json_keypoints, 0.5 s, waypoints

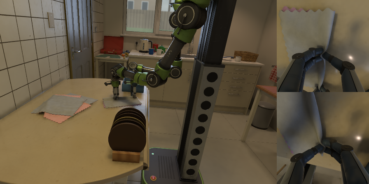R 361 -165 802, -3 12 -99, 26 -96 -13, 0, tips 0 -7 142, 12 7 145, -12 8 144. L 500 -105 801, -6 14 -99, 38 -91 -15, 0, tips 0 6 142, 12 -7 144, -12 -7 144. Base. Camera 273 1120 1342, 4 -93 -36, -100 -6 6
{"right": {"points": [364.6, -180.3, 920.7, 358.6, -155.8, 803.0, 363.7, -175.0, 800.4], "thumb": [0.0, -7.4, 142.5], "index": [11.5, 6.9, 144.8], "middle": [-11.5, 7.6, 144.2]}, "left": {"points": [507.1, -122.0, 920.1, 504.1, -114.3, 800.0, 496.5, -96.0, 803.0], "thumb": [0.0, 6.3, 142.1], "index": [11.5, -7.1, 144.3], "middle": [-11.5, -6.6, 144.2]}, "base": [0.0, 0.0, 0.000]}

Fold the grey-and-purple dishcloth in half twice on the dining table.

{"right": {"points": [361.2, -170.4, 933.0, 355.8, -149.9, 814.5, 361.0, -169.1, 812.6], "thumb": [0.0, 7.6, 134.3], "index": [11.5, -6.6, 138.7], "middle": [-11.5, -4.1, 139.0]}, "left": {"points": [504.8, -113.8, 933.6, 503.7, -111.7, 813.2, 496.1, -93.4, 815.2], "thumb": [0.0, -9.4, 133.6], "index": [11.5, 5.5, 138.6], "middle": [-11.5, 6.5, 138.2]}, "base": [-0.2, 0.0, 0.000]}
